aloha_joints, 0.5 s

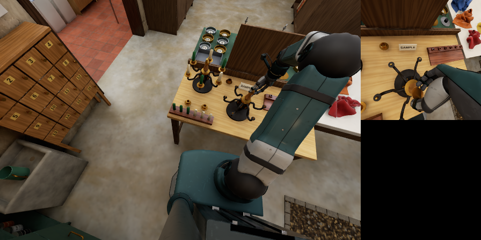R joints 19 40 92 49 43, 563 -139 234, -28 53 -80, 37 -71 -60, 32, tips 13 23 124, 24 70 125, 5 69 125. Torso joints 736. Base. Camera 1 184 886, 43 8 -90, 17 -98 0
[0.335, 0.693, 1.604, 0.847, 0.751, 0.33, 0.013, 0.023, 0.124, 0.024, 0.070, 0.125, 0.005, 0.069, 0.125, 0.736, 0.000, 0.000, 0.000]

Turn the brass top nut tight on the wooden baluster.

[0.270, 0.752, 1.496, 0.894, -0.342, 0.31, 0.013, 0.024, 0.124, 0.024, 0.070, 0.125, 0.005, 0.069, 0.125, 0.735, 0.000, 0.000, 0.000]
